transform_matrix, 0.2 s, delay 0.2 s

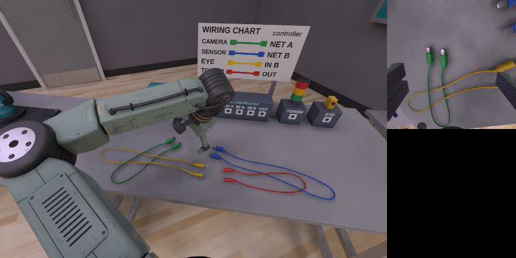R 676 60 93, 30 31 -90, -62 -66 -43, 120. Base. Camera 241 7 505, 76 6 -65, 8 -100 0
matrix: 0.726 -0.621 0.296 0.676 -0.688 -0.657 0.309 0.060 0.003 -0.427 -0.904 0.093; gripper: 0.120
base: 0.000 0.000 0.000

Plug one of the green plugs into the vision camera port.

matrix: 0.726 -0.621 0.296 0.676 -0.688 -0.657 0.308 0.060 0.003 -0.427 -0.904 0.093
base: 0.022 0.053 0.000
